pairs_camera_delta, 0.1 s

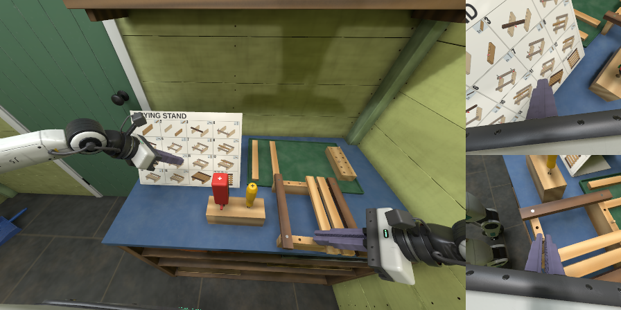R 240 227 426, -51 36 78, 50 -61 61, 6. L -192 21 553, 45 23 86, 70 51 -51, 0. Base. Head 5 45. Camera 1357, 0 -71 -71

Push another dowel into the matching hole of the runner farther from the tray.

R: position x=+1 y=+6 z=+6 rotation rx=+0.0 ry=+0.1 rz=+0.0 grip=-6 | L: position x=+0 y=+0 z=+0 grip=+1
